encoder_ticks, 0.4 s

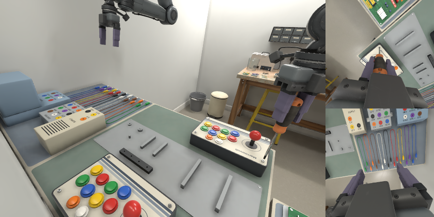R joints -31 -6 8 137 9 -95 -19, 275 -290 325, 17 0 -99, 0 -100 0, 94. L joints -11 63 -17 98 -63 -31 132, 303 464 217, 4 1 -100, 64 -77 1, 32. Torso joints 754. Base. Camera 753 401 400, -71 -52 -48, -60 80 4
1692,1978,2141,3602,2148,964,1832,94,1925,2770,1859,3167,1332,1698,3545,32,754,0,0,2048

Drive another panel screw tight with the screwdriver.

1693,1978,2141,3601,2148,964,1832,94,1933,2759,1845,3150,1346,1695,3507,23,754,0,0,2048
